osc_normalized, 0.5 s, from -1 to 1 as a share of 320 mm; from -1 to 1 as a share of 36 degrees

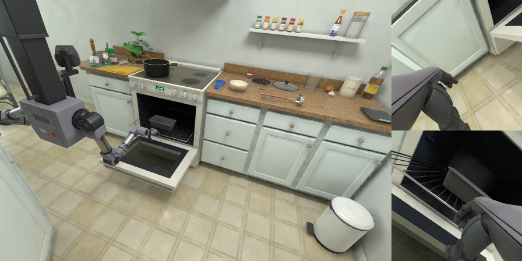R 564 -270 458, 27 0 -96, 96 0 27, 46, tips 15 15 124, 23 78 125, 5 74 125, -14 78 121, -35 79 109. L 361 463 438, 0 0 -100, -100 0 0, 96, tips 15 12 123, 26 -105 124, 5 -106 125, -16 -106 122, -40 -102 103. Base. Camera -603 -1080 1472, 79 27 -55, 36 -93 7

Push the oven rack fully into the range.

[0.349, 0.002, 0.002, 0.000, 0.000, 0.000, -0.03, 0.000, 0.000, 0.000, 0.000, 0.000, 0.000, 0.000, 0.008, 0.001, 0.000, 0.000, 0.000, 0.000, 0.000, 0.000, 0.000, 0.000, 0.000, 0.000, 0.000, 0.000, -1.00, 0.000, 0.000, 0.000, 0.000, 0.000, 0.000, 0.000, 0.000, 0.000, 0.000, 0.000, 0.000, 0.000, 0.000, 0.000, 0.000, 0.000, 0.000]
